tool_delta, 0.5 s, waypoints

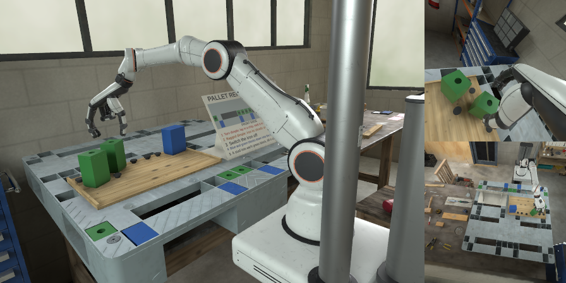R -414 246 1060, 0 100 -1, -99 1 13, 86, tips 21 12 177, 34 120 178, 9 120 178, -14 57 93, -31 55 84. Base. Camera 1396, -2 28 96, 100 6 0

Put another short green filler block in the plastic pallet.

R499503500499499500499t500500500i500500500m500500500r500500499l501500500 B500500500
